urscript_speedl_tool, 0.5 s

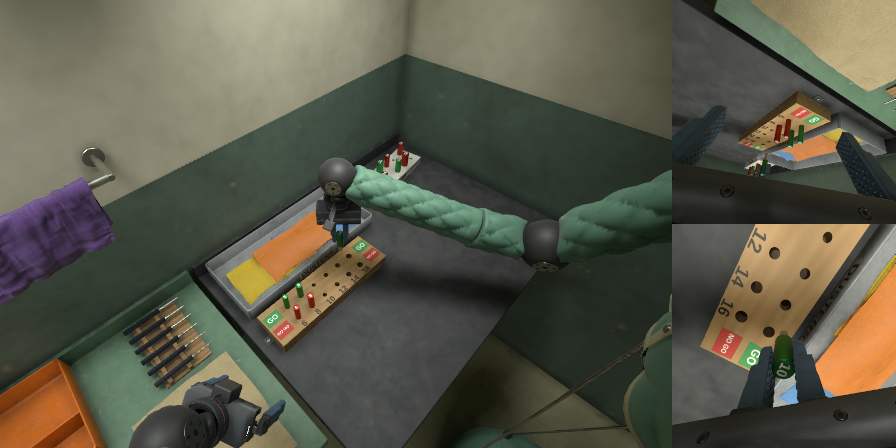R -19 727 628, 0 100 0, -100 0 1, 18. L -182 669 209, 22 82 53, -93 1 37, 110. Base. Camera 854, -3 73 68, 100 4 0

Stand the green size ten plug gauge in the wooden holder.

speedl(in_tool([0.118, 0.092, 0.033, 0.00, 0.00, 0.00]), a=5) # right
rq_move(226) # right
speedl(in_tool([0.000, 0.000, 0.000, 0.00, 0.00, 0.00]), a=5) # left
rq_move(0) # left
set_base([0.000, 0.000, 0.000])
